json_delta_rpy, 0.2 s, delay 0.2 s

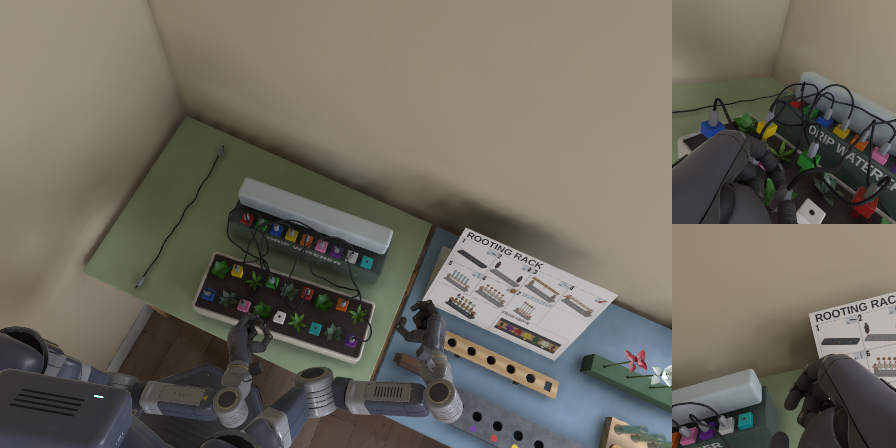R 518 -418 301, 27 73 -63, 94 -35 0, 11, tips 17 28 107, 17 66 108, 6 43 74, -10 40 66, -22 39 60. L 374 -116 162, 72 -34 -60, -45 -89 -3, 1, tips 19 -35 106, 20 -57 107, 6 -45 63, -10 -44 56, -22 -42 50. Base. Camera 200 -272 1477, 36 7 -93, 40 -91 8

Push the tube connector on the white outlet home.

{"right": {"grip": 0.11}, "left": {"position": {"x": 14.8, "y": -7.5, "z": -0.6}, "rotation": {"roll": -1.3, "pitch": 0.6, "yaw": 1.1}, "grip": 0.00}}
